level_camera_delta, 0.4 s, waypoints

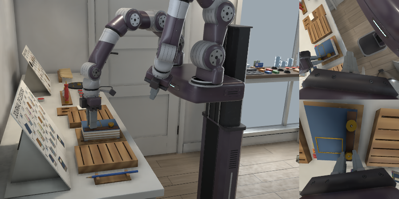R -225 484 1251, -1 100 0, 51 0 -86, 22. L 25 354 1252, -19 85 49, 89 36 -28, 0. Base. Camera 1426, 1 28 96, 100 -3 0

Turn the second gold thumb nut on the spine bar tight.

R500500500499578499486 L500500500500500500501 B500500500
